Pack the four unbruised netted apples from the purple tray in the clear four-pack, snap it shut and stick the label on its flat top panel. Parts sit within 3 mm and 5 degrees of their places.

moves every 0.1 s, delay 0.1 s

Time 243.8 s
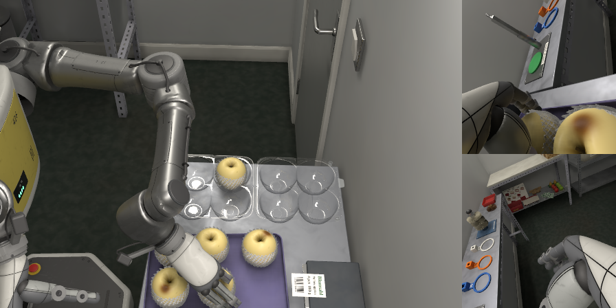C546 R443686338576564488457536417104t509490633i525612635m507613635r489613631e351650314 L492742391533591524432505573091t510502634i526396636m507396635r489457571e463681484

Lt501496500i500504500m500505500
Lt501493500i500508500m500508500
Lt502490500i500510500m500510500
Lt502490500i500510500m500511500
L499499501t502490500i500510500m500510500
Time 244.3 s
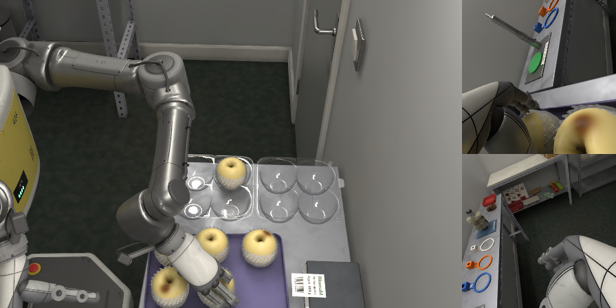C546 R443686338576564488457536417104t509490633i525612635m507613635r489613631e351650314 L493742391533591524432505573075t511495634i526405636m507404636r489457571e463681484

Lt500495500i500501500m500502500
Lt501487500i499504500m500505499r500500497
Lt501479499i499508499m500509498
Lt501478499i499509500r500500497
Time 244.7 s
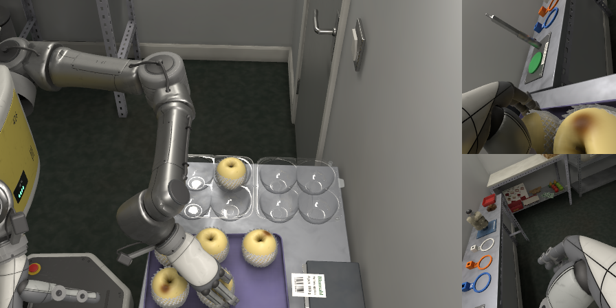C546 R443686338576564489457536417104t509490633i525612635m507613635r489613631e351650314 L492743391533591524432505573073t511495634i526406635m507405635r489457569e463681484

Lt501478499i499509500m500511499r500500497
Lt501478499i499509500r500500497
Lt501478499r500500497
Lt501478499r500500497
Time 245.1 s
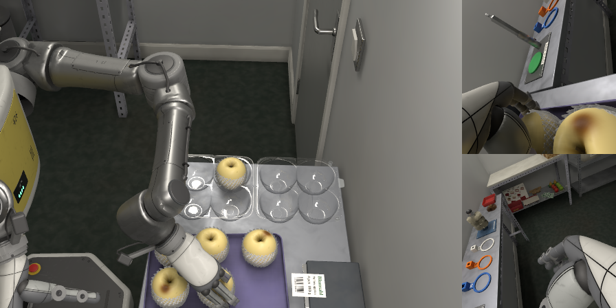C546 R443686338576564488457536417104t509490633i525612635m507613635r489613631e351650314 L493743391533591524432505573072t511494634i526407636m507405636r489457565e463681484

Lt501479499r500499497
Lt501479499r500499497
Lt501479499
Lt501479499r500499498
L499498501t501479499
Lt501479499r500499499
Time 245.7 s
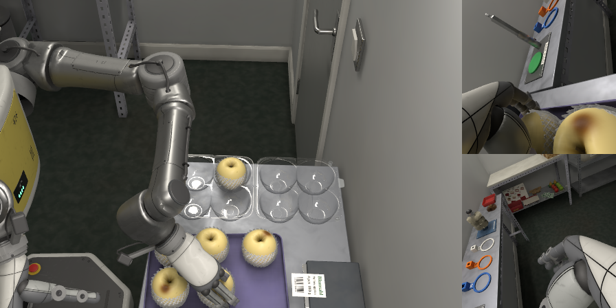C546 R443686338576564488457536417104t509490633i525612635m507613635r489613631e351650314 L493743391533591524432505573072t511494634i526407636m507405636r489454560e463681484

Lt501479499r499498499
Lt501479499
Lt501479499
L499494501t501479499
L499487501t501479499
L499476501t501479499
L498464501t501479499
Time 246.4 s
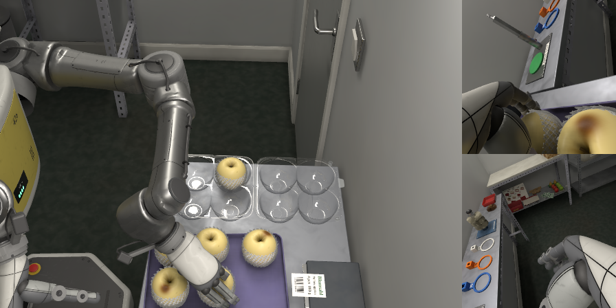C546 R443686338576564488457536417104t509490633i525612635m507613635r489613631e351650314 L493740391533591524432505573072t511494634i526407636m507405636r488453560e463678484

L499455507t501479499
L500451517t501479499
L503460532t501479499e503482530
L505476546t501479499e506491542
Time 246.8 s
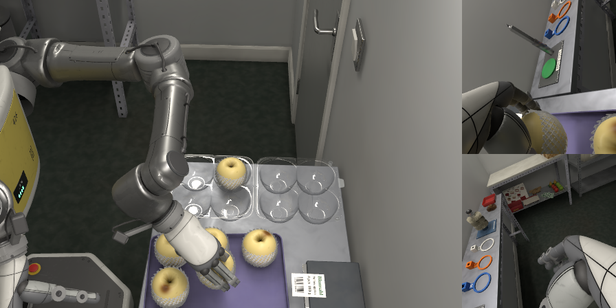C546 R443686338576564489457536417104t509490633i525612635m507613635r489613631e351650314 L493722395533591524432505573072t511494634i526407636m507405636r488453560e463668492

L506490556t501479499e507498552
L506495559t501479499
L506498559500500501500t501479499
L506498559t501479499
